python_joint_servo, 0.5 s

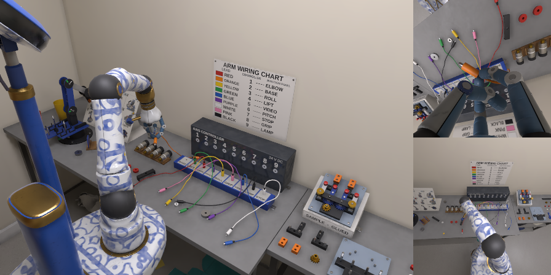R joints -55 18 -25 99 2 60 -5, 449 238 1087, 12 -6 -99, 81 59 6, 14, tips 0 28 101, 8 -2 142, -9 -1 142. Torso joints 575. Base. Camera -372 -681 1841, 67 52 -53, 62 -79 1
arm.servo_j([-0.967, 0.319, -0.437, 1.731, 0.028, 1.048, -0.083])
arm.gripper.move(0.014)
arm.move_thumb(0.000, 0.028, 0.101)
arm.move_index(0.008, -0.002, 0.142)
arm.move_middle(-0.009, -0.001, 0.142)
torso.move(0.575)
base.move(0.000, 0.000, 0.000)

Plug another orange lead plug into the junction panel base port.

arm.servo_j([-0.905, 0.349, -0.487, 1.577, -0.041, 0.878, -0.318])
arm.move_thumb(0.000, 0.028, 0.102)
arm.move_index(-0.008, -0.004, 0.133)
arm.move_middle(0.008, -0.003, 0.132)
